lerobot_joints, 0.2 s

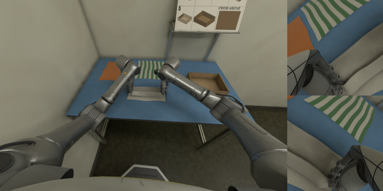R joints 52 26 -50 87 49 -95 57, 660 -89 835, -46 0 -89, 89 0 -46, 0, tips 17 42 133, 26 54 136, 5 53 135, -11 51 131. L joints 41 13 -22 85 25 -107 34, 659 148 834, -46 -1 -89, -89 0 46, 0, tips 16 -36 133, 25 -50 134, 8 -49 134, -11 -51 131. Torso joints 721. Base. Head 5 50. Camera 134 7 1415, 64 6 -77, 9 -100 0
{"right_j1.pos": 52.4, "right_j2.pos": 26.0, "right_j3.pos": -49.9, "right_j4.pos": 87.2, "right_j5.pos": 48.5, "right_j6.pos": -94.5, "right_j7.pos": 56.9, "right_grip.pos": 0, "right_thumb_x.pos": 17.2, "right_thumb_y.pos": 41.7, "right_thumb_z.pos": 132.9, "right_index_x.pos": 26.3, "right_index_y.pos": 54.5, "right_index_z.pos": 135.9, "right_middle_x.pos": 5.0, "right_middle_y.pos": 52.6, "right_middle_z.pos": 135.3, "right_ring_x.pos": -11.0, "right_ring_y.pos": 51.3, "right_ring_z.pos": 131.3, "left_j1.pos": 40.9, "left_j2.pos": 13.0, "left_j3.pos": -22.0, "left_j4.pos": 85.4, "left_j5.pos": 24.7, "left_j6.pos": -107.1, "left_j7.pos": 34.0, "left_grip.pos": 0, "left_thumb_x.pos": 16.4, "left_thumb_y.pos": -36.4, "left_thumb_z.pos": 132.7, "left_index_x.pos": 25.0, "left_index_y.pos": -49.8, "left_index_z.pos": 134.3, "left_middle_x.pos": 7.8, "left_middle_y.pos": -49.0, "left_middle_z.pos": 134.4, "left_ring_x.pos": -10.9, "left_ring_y.pos": -51.3, "left_ring_z.pos": 131.4, "t1.pos": 721.3, "forward.pos": 0.0, "left.pos": 0.0, "turn_left.pos": 0.0, "pan.pos": 4.9, "tilt.pos": 49.9}

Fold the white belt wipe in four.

{"right_j1.pos": 51.5, "right_j2.pos": 26.2, "right_j3.pos": -50.6, "right_j4.pos": 88.2, "right_j5.pos": 46.2, "right_j6.pos": -93.2, "right_j7.pos": 57.5, "right_grip.pos": 0, "right_thumb_x.pos": 21.1, "right_thumb_y.pos": 75.0, "right_thumb_z.pos": 115.6, "right_index_x.pos": 18.4, "right_index_y.pos": 30.2, "right_index_z.pos": 124.2, "right_middle_x.pos": 5.4, "right_middle_y.pos": 40.8, "right_middle_z.pos": 128.3, "right_ring_x.pos": -11.0, "right_ring_y.pos": 52.3, "right_ring_z.pos": 131.4, "left_j1.pos": 39.7, "left_j2.pos": 13.2, "left_j3.pos": -22.7, "left_j4.pos": 86.4, "left_j5.pos": 23.3, "left_j6.pos": -105.3, "left_j7.pos": 34.2, "left_grip.pos": 0, "left_thumb_x.pos": 20.4, "left_thumb_y.pos": -68.4, "left_thumb_z.pos": 117.7, "left_index_x.pos": 18.7, "left_index_y.pos": -31.0, "left_index_z.pos": 124.3, "left_middle_x.pos": 5.1, "left_middle_y.pos": -40.8, "left_middle_z.pos": 129.4, "left_ring_x.pos": -10.9, "left_ring_y.pos": -51.2, "left_ring_z.pos": 131.4, "t1.pos": 721.3, "forward.pos": -0.1, "left.pos": 0.3, "turn_left.pos": 0.0, "pan.pos": 5.0, "tilt.pos": 49.9}
